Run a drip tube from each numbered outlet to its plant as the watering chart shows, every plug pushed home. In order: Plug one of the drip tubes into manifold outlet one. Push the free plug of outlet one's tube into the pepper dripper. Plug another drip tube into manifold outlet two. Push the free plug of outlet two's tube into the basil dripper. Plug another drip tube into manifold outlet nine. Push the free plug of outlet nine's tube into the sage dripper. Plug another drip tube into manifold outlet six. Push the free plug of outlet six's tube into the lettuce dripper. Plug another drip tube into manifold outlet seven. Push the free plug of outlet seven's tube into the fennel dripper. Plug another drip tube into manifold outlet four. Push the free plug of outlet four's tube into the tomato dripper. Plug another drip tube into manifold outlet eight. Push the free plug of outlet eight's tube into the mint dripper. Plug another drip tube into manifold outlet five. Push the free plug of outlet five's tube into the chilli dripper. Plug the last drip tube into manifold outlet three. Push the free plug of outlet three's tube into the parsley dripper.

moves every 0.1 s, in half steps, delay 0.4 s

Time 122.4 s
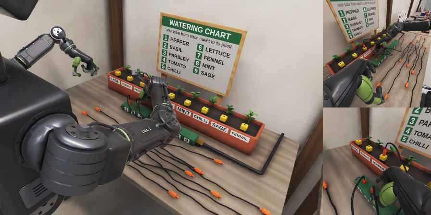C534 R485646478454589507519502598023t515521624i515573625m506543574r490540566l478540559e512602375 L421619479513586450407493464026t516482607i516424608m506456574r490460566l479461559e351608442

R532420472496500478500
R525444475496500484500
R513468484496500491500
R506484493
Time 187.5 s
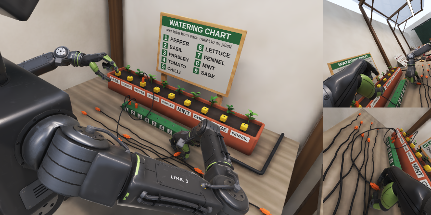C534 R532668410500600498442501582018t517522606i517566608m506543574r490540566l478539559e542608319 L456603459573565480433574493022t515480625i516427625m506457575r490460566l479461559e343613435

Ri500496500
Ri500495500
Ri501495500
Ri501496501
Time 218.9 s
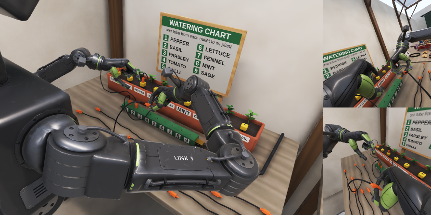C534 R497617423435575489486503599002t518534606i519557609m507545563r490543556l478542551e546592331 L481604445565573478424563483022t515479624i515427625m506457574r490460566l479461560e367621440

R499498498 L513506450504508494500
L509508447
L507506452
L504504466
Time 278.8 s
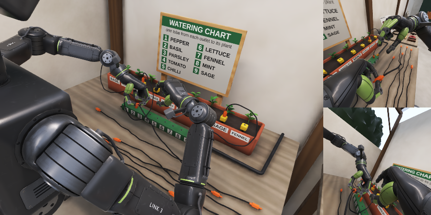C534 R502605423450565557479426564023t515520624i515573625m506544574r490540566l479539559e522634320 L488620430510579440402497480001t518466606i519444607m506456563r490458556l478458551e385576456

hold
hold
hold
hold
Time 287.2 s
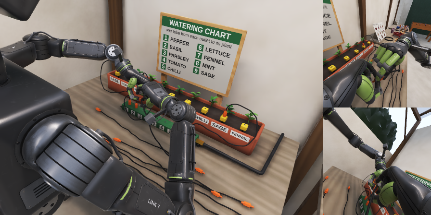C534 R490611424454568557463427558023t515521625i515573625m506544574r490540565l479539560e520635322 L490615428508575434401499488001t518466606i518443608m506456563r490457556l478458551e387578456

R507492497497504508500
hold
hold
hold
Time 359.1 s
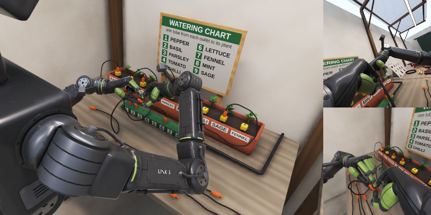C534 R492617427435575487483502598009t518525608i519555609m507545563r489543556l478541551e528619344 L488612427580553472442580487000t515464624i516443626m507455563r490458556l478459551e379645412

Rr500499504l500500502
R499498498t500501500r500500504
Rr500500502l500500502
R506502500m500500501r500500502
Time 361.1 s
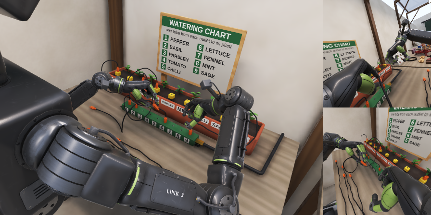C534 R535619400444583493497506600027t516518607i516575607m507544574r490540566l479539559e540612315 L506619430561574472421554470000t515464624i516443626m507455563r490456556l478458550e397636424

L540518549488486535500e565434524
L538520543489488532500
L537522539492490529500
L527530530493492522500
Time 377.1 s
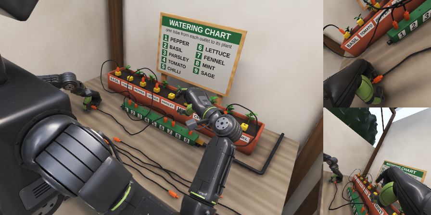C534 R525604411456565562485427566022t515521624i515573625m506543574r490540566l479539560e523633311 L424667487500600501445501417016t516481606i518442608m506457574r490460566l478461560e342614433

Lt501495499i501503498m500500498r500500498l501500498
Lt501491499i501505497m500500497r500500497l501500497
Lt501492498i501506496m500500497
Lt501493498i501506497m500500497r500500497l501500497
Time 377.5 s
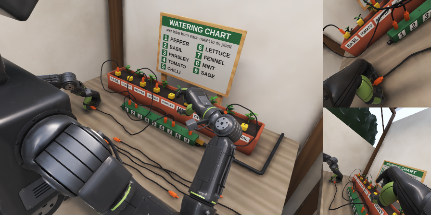C534 R525604411456565562485427566022t515521624i515573625m506543574r490540566l479539560e523633311 L424667487500600501445501417014t516481606i519448608m506457574r490460566l478461560e342614433

Lt500494498i501508497m500500497r500500497
Lm500500497l500500498
Lt500496498i501508496m500500497r500500497l500500498
Lm500500497l500500498
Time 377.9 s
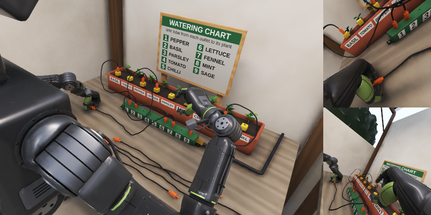C534 R525604410456565562485427566022t515521624i515573625m506543574r490540566l479539560e523633312 L424667486500600501445501417006t517474606i519449606m506457571r490460563l479461557e342614433

hold
Lm500500497r499499497l500499498
hold
hold
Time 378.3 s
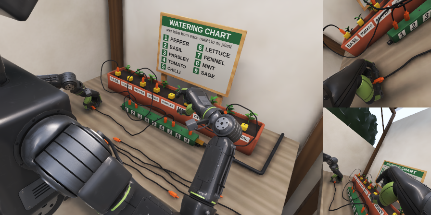C534 R525604410456565562485427566022t515521624i515573625m506543574r490540566l479539560e523633312 L424667486500600501445501417004t516472607i521448608m507456567r491460560l479460554e342614433

Lm500499498r500499499l500499499
hold
hold
L499494498m500499500r500499499l500499499
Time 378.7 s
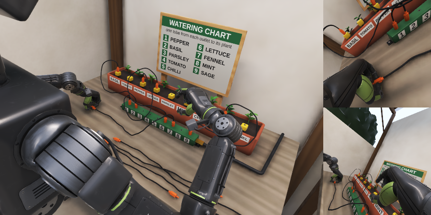C534 R525604410456565562485427566022t515521624i515573625m506543574r490540566l479539560e523633312 L424667486500600501445501417004t516472607i519449608m507456564r490459557l478459552e342614433

L501484497
L509468490497504499500
L519450482492510497500
L532432472489516494500
L544424464486520492500i502509494r500499500
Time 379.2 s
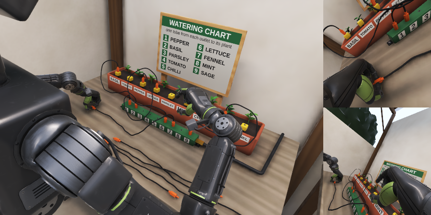C534 R525604411456565562485427566022t515521624i515573625m506543574r490540566l479539560e523633312 L424666486500600501445501417005t517472606i519448608m507455563r490458556l478458551e342614433

L552424456484522491500
L558430450482524492500
L565442442482524492500
L572454437481524490500
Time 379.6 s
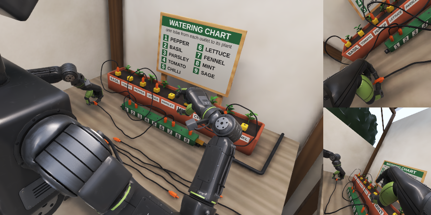C534 R525604411456565562485427566022t515521624i515573625m506543574r490540566l479539560e523633311 L431653481504600493436497423005t517472606i519448608m507455563r490458556l478458551e343610436

L576462436483524489500
L578466435483524489500
L579466433481524490500
L577466433482522492500
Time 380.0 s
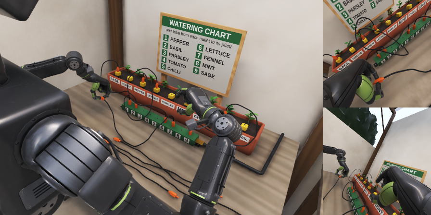C534 R525604411456565562485427566022t515521624i515573625m506543574r490540566l479539560e523633311 L445640468508597479423492437005t517472606i519448608m507455563r490457556l478458551e353611441

L578466435484522491500
L578464435483524489500
L577466433483524489500
L577466433483522489500
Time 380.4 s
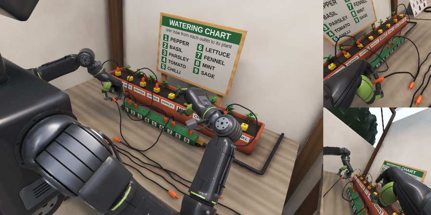C534 R525604411456565562485427566022t515521624i515573625m506543574r490540566l479539560e523633311 L463633453509593465413490453005t517472606i519448608m507455563r490457556l478458551e368614444

R495498498 L578466435483522489500
R490498497 L578466435483524489500
R475500497 L577466433484524491500
R460504496 L575468434484522491500t499498499i502510493
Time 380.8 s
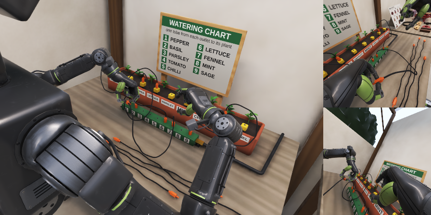C534 R525604410456565562485427566022t515521624i515573625m506543574r490540566l479539560e523633311 L480626439508587451405492470005t517472606i519448608m507455563r490457556l478458551e386615445

R450506498 L565472442484518491500
R446508500 L552476456488514492500
R455506500 L530484473493510494500
R468504502 L510492487497504497500
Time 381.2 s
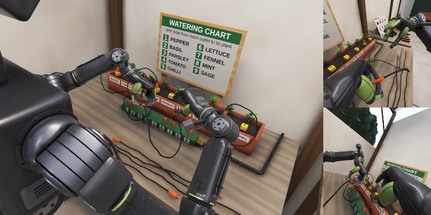C534 R520605410456565562485427566022t515521624i515573625m506543574r490540566l479539560e522634310 L498619424503579439401496489005t517472606i519448608m507455563r490457556l478458551e406614441

R481500501 L500496496
hold
hold
hold
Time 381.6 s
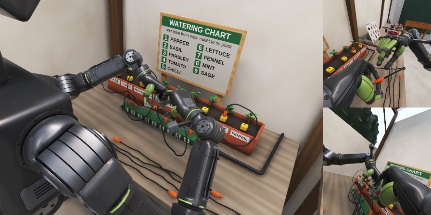C534 R512607410456565562485427566022t515521624i515573625m506543574r490540566l479539560e518637308 L506616417501575434400499497005t517472607i520449608m507455563r490457556l478458551e414612438

hold
hold
R496498501 L494500500
hold
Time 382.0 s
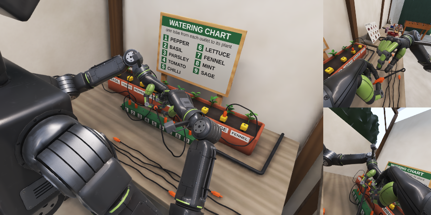C534 R511607410456565562485427566022t515521624i515573625m506543574r490540566l479539560e518637308 L506615417501575434400499497005t517472607i520449608m507455563r490457556l478458551e414612438

R496498501
hold
hold
hold
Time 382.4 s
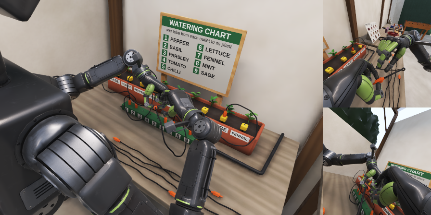C534 R511607410456565562485427566022t515521624i515573625m506543574r490540566l479539560e518637308 L506616417501575434400499497005t517472607i520449608m507455563r490457556l478458551e414613438

hold
R486506501503506503500t500504500i500495500
R474514506505510507500
R471518509505514509500
R472518511506518510500t500503500i500495500
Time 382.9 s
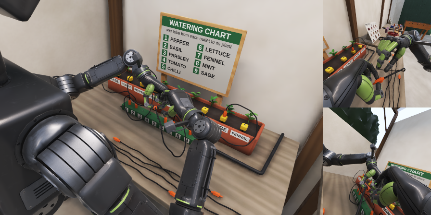C534 R511607411456565562485427566022t515521624i515573625m506543574r490540566l479539560e518637309 L506616417501575434400499497005t517472607i520449608m507455563r490457556l478458551e414613438

R480516510505516509500t500503500
R490510506503514507500 L498498501
R495504504502508506500t499500500
Rt500505499i501494498m500500499r500500499l500500499
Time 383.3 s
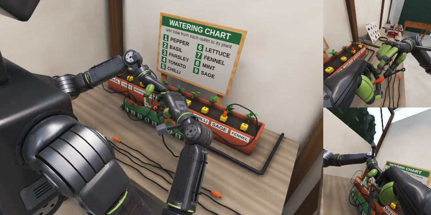C534 R506610412458560568494424565016t515525624i515568625m506543574r490540566l479539560e509643306 L506616417501575434400499497005t517472607i520449608m507455563r490457556l478458551e414613438

Rt500501500i500497499m500500499l501500500
Rt501506499i501493498m500500498r500500498l500500499
Rt501509498i501491498m500500497r500500497l501500497
Rt501511497i502489497m500500497r500500497
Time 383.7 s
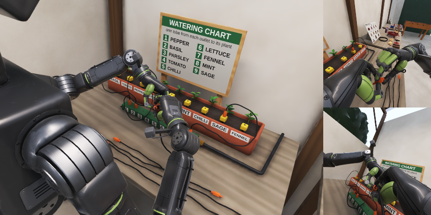C534 R505613414461557572504422563012t515527624i515565625m506543574r490540566l479539560e505645305 L506616417501575434400499497005t517472607i520449608m507455563r490457556l478458551e414613438

Rt499496501i498507502m500500502r500500502l500500501
Rt499494502i498509502m500500502r500500502l500500502
Rt499492502i498512502
R499498498i499506501m500500501r500500501l500500501
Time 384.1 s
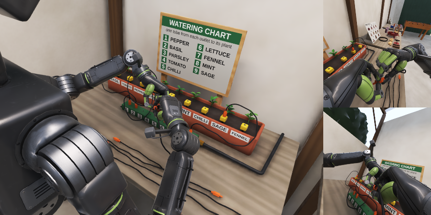C534 R505613414461557572504422563003t516533623i516558624m506543572r490540564l479539558e505645305 L506616417501575434400499497005t517472607i520449608m507455563r490457556l478458551e414613438

R501496497t500498500i500501500
R501496497500502500500
hold
Rt500501500
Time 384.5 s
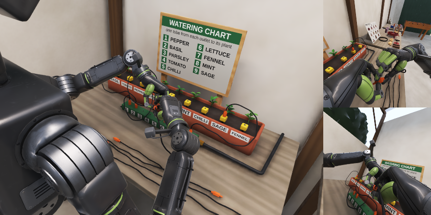C534 R505613414461557572504422563013t515527625i515567626m506543573r490540565l479539559e505645305 L506616417501575434400499497005t517472607i520449608m507455563r490457556l478458551e414613438

hold
hold
Rt500506500i500494500
R496498501
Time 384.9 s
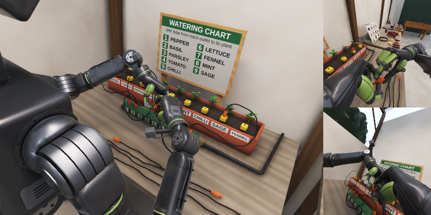C534 R505612414461557573504422563014t515526625i515567626m506543574r490540566l478539559e505645305 L506616417501575434400499497005t517472607i520449608m507455563r490457556l478458551e414613438

Rt500506500i501494500
Rt500505500i501493500 Lt498498499i502510492
Rt500503500i501494500
Rt500500499i501494500
Rt500506498i500494498
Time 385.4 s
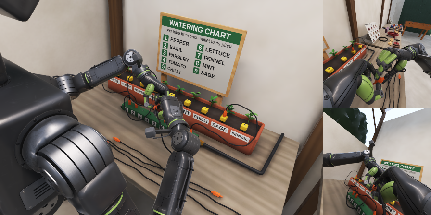C534 R505612414461557573504422563006t515531625i515562626m506543574r490540566l478539559e505645305 L506616417501575434400499497005t517472607i520449608m507455563r490457556l478458551e414613438

Rt501514496i502487495m500500498r500500498l501501498
Rt502521493i503481492m500500497r500500497
R497498499t503523492i504480491l501500497
Rm500500497r500500497l501500497
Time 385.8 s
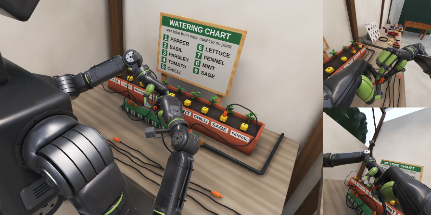C534 R505612414461557573504422563003t515532625i516558627m506543574r490540566l478539559e505645305 L506616417501575434400499497005t517472607i519449608m507455563r490457556l478458551e414613438

Rm500500497r500500497
Rm500500497l500500498
Rm500500497r500500497l500500498
hold
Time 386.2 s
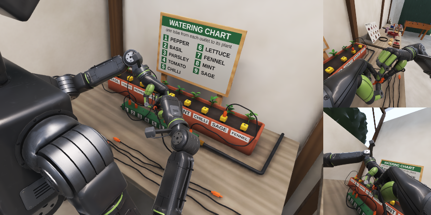C534 R505612414461557573504422563001t515534624i516556626m506543571r490540563l479539557e505645305 L506616417501575434400499497005t517472607i519449608m507455563r490457556l478458551e414613438

Rm500500497r500501497l500501498
hold
Rm500500497l500501498
Rr499501498
Lt499499499i501505496
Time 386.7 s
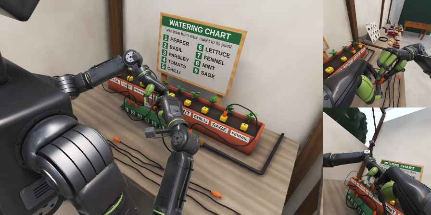C534 R505612414461557573504422563001t515534624i516556626m507544566r490540558l479540553e505645305 L506616417501575434400499497005t517472607i519449608m507455563r490457556l478458551e414613438

Rm500501498l500501499 Lt499500500i500501500
Lt500502500i500498500
Rr500502499 Lt499504500i499496500
Lt499510500i498483499m500500502r500501502l500501501
Lt497516506i497476499m500502506r500500504l501503503
Lt500510502i498481500m500501506r500501503l501502506
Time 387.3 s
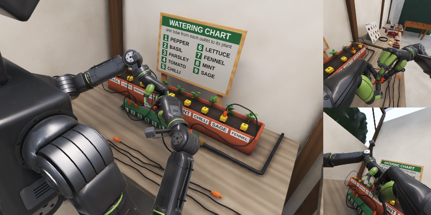C534 R505612414461557573504422563001t515534624i516556625m507545563r490541556l478541551e505645305 L506616417501575434400499497006t516473607i519449608m507455563r490457556l478458551e414613438

Lt500501498m500500506r500502506l500501504
Lt502495495m500500506l500500502
Lt501495497r499500504l500500502
Lr500500502
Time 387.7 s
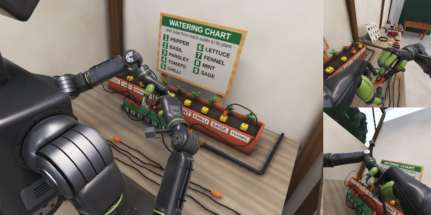C534 R505612414461557573504422563001t515534624i516556625m507545562r490543556l478542551e505645305 L506616417501575434400499497030t515487611i517427607m507456568r490458559l479460554e414613438

Lr500500502
Ll500500502
Lr500500502
L496502506m500500501
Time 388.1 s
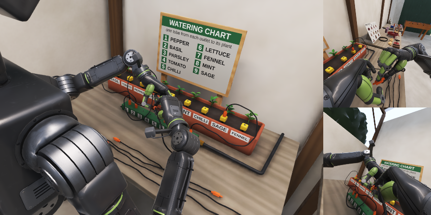C534 R505612414461557573504422563001t515534624i516556625m507545562r490543556l478542551e505645305 L506616417501575434400499497026t516482607i516425608m507456574r490459564l478460557e414613438

L497508514
R506496498498502501500 L498506527l501501501
R519492495494504502500 L496496538
R544488491491508504500 L496488538
R570482488483514507500 L496484529
R590478484480518510500 L496484517
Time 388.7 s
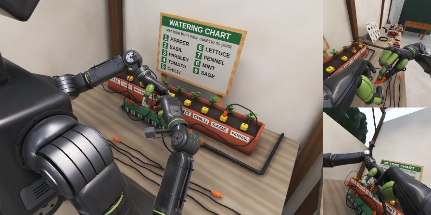C534 R505612414461557573504422563001t515534624i516556625m507545562r490543556l478542551e505645305 L506617419501575434400499497026t516482607i516425608m507456574r490459566l478460559e414612438

R599474483478520511500e555464504 L497490508502498499500e495488508
R600474482476520509500e556458506 L490492506508494499500
R601474484476522509500 L481486512514488499500
R601474484476522509500 L476482516521482498500
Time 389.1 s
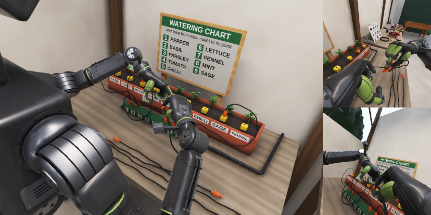C534 R518610412465562570513429569001t515534624i516556625m507545562r490543556l478542551e514640304 L505615427501575434400499497026t516482607i516425608m507456574r490459566l479461560e414609440

R601474484476520509500 L471480520525478499500
R599474485476520509500 L471480518525478499500
R600474487478522509500 L476482516522482500500
R597480501478522509500 L483486511515488501500
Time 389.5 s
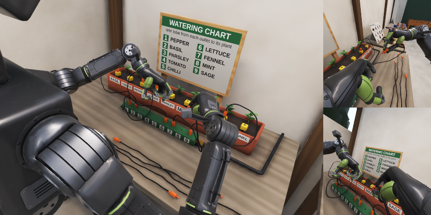C534 R541605408469571563530444577001t515534624i516556625m507545562r490543556l478542551e526629305 L503613429506580440400500490026t516482607i516425608m507456574r490459566l479461560e409608443

R592486522476522509500 L490492506508494499500
R588492543476522509500
R582498562476522509500
R575502572478520509500
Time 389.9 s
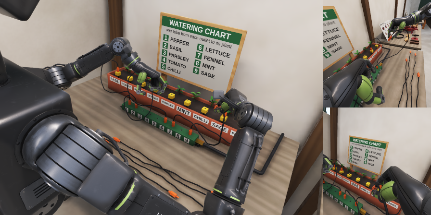C534 R564601405473579555546461580001t515534624i516556625m507545562r490543556l478542551e537617309 L499609434514589457403504476026t516482607i516425608m507456574r490459566l479461560e403606446

R570502569480520508500
R561500562481518505500
R545502549484514504500
R534506538488510502500
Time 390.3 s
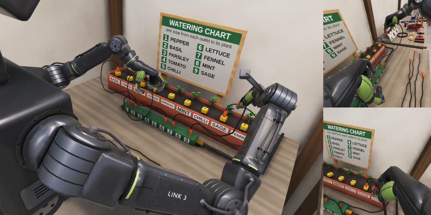C534 R584601414473586544561480577001t515534624i516556625m507545562r490543556l478542551e543602327 L498609434515590459404504474026t516482607i516425608m507456574r490459566l479461560e402606447

R530508533490510502500
R524514529491508499500
R512524521495504498500
R506530515497504499500
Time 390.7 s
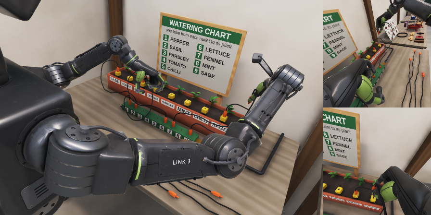C534 R597602426472589535570494571001t515534624i516556625m507545562r490543556l478542551e543586344 L498609434515590459403504474026t516482607i516425608m507456574r490459566l479461560e402606447

R501528508497502499500e476438537
Re480448527
R492500501
hold
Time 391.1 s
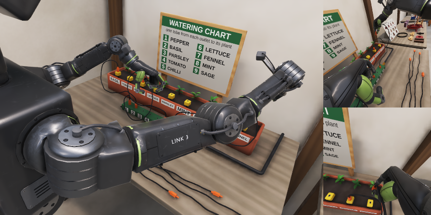C534 R603606430472591532574499568001t515534624i516556625m507545562r490543556l478542551e539574354 L498609434515590459403504474026t516482607i516425608m507456574r490459566l479461560e402606447

hold
R494498496
hold
R499502496500506500500e506528493
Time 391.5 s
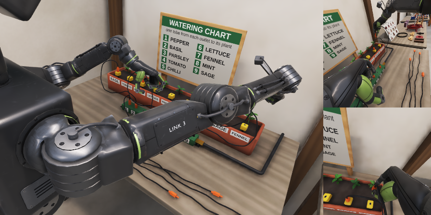C534 R603609432473591531574499567001t515534624i516556625m507545562r490543556l478542551e537568357 L498609434515590459403504474026t516482607i516425608m507456574r490459566l479461560e402606447

R498510494500512500500
R487522490500514500500
R482532488500516500500
R482536488500516500500
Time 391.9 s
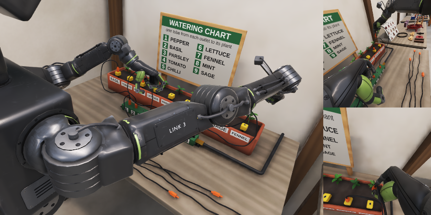C534 R604609432473591531574499567001t515534624i516556625m507545562r490543556l478542551e537570356 L498609434515590459403504474026t516482607i516425608m507456574r490459566l479461560e402606447

R483536489500512500500
R485538489500506500500
R489536489
R491532488
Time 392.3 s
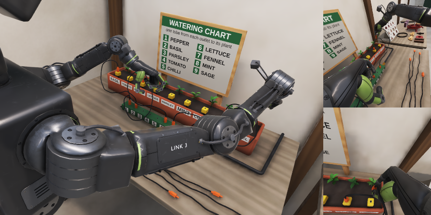C534 R603616430477591533582500557001t515534624i516556625m507545562r490543556l478542551e541591347 L498609434515590459403504474026t516482607i516425608m507456574r490459566l479461560e402606447

R493522492
R493512494
hold
hold
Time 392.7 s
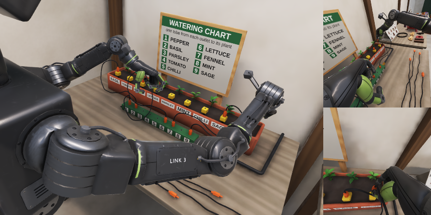C534 R600624428478591534584500554001t515534624i516556625m507545562r490543556l478542551e540599342 L498609434515590459403504474026t516482607i516425608m507456574r490459566l479461560e402606447

hold
hold
hold
R496496500
